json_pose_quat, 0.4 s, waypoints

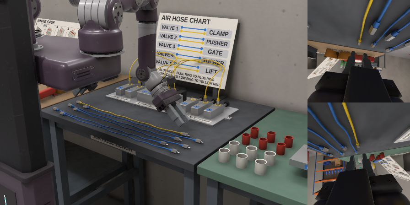R 365 -256 59, 0 -73 -68, 100 0 0, 24. L 368 303 61, 0 72 -69, -100 1 0, 24. Base. Camera -730 -1020 621, 73 59 -34, 63 -78 -2
{"right": {"position": [0.365, -0.256, 0.059], "rotation": [0.282, 0.648, 0.649, -0.280], "gripper": 0.024}, "left": {"position": [0.368, 0.303, 0.061], "rotation": [0.279, -0.647, 0.653, 0.278], "gripper": 0.024}, "base": [0.000, 0.000, 0.000]}

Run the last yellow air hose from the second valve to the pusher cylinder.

{"right": {"position": [0.368, -0.258, 0.034], "gripper": 0.020}, "left": {"position": [0.372, 0.304, 0.035], "rotation": [0.274, -0.657, 0.642, 0.283], "gripper": 0.020}}
